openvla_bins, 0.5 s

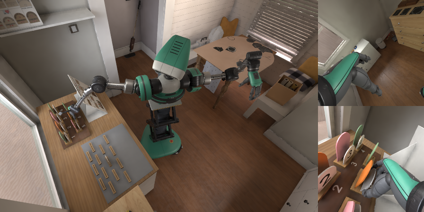R -778 80 1372, -22 65 73, -59 -68 43, 49, tips 15 3 124, 15 90 126, 6 45 66, -10 41 59, -21 40 54. L 555 -91 971, -6 61 79, -29 -77 57, 96, tips 15 12 123, 21 -106 124, 4 -106 125, -13 -107 122, -28 -104 102. Base. Camera 1268, 6 -61 -79

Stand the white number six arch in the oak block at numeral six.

125 128 130 126 136 122 91 128 128 128 128 128 128 128 128 128 128 128 128 128 128 128 128 128 128 128 128 128 255 128 128 128 128 128 128 128 128 128 128 128 128 128 128 128 128 128 128
